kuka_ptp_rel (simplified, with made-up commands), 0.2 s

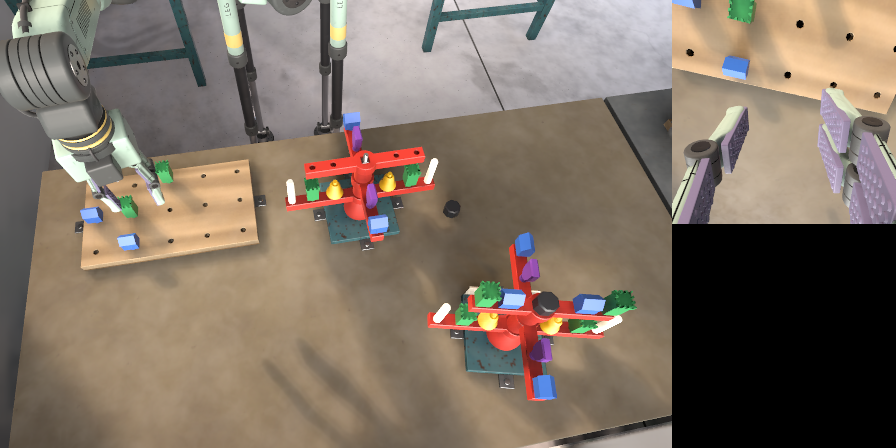R joints 64 116 -83 67 112 -107 -8, 740 -261 180, -1 1 -100, -27 96 1, 49. Torso joints 584. Camera 1126 -23 776, -45 8 -89, 13 99 2

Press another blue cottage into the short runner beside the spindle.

PTP_REL {A1 1.90, A2 -3.10, A3 -2.97, A4 -0.12, A5 -1.99, A6 4.02, A7 4.38}
